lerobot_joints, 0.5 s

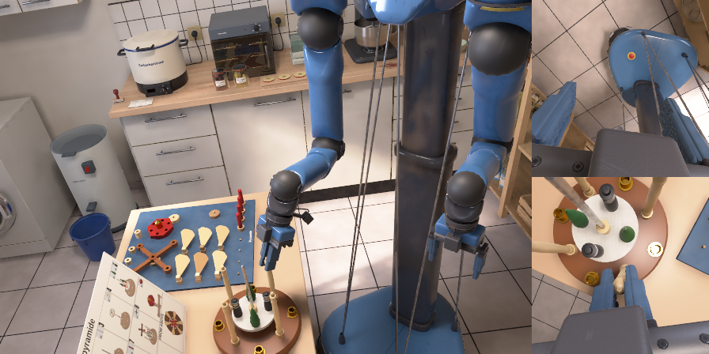R joints -16 -5 117 -11 -90 27, 469 -147 169, 40 -9 -91, -22 -98 0, 13. L joints 8 -34 143 0 -108 -8, 220 235 175, 0 0 -100, 0 -100 0, 94. Torso joints 830. Base. Camera 1005 470 1008, -56 -60 -57, -65 75 -14
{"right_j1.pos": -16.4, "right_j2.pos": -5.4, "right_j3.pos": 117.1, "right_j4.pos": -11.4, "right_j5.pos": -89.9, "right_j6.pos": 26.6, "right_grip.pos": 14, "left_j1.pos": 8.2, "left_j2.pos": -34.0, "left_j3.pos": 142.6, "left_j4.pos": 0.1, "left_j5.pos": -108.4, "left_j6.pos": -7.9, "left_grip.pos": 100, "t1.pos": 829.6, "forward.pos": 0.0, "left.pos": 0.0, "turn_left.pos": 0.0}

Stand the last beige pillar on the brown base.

{"right_j1.pos": -16.4, "right_j2.pos": -5.5, "right_j3.pos": 117.0, "right_j4.pos": -11.4, "right_j5.pos": -89.8, "right_j6.pos": 26.7, "right_grip.pos": 28, "left_j1.pos": 8.2, "left_j2.pos": -34.1, "left_j3.pos": 142.7, "left_j4.pos": 0.1, "left_j5.pos": -108.4, "left_j6.pos": -7.9, "left_grip.pos": 100, "t1.pos": 829.4, "forward.pos": 0.1, "left.pos": 0.0, "turn_left.pos": 0.0}
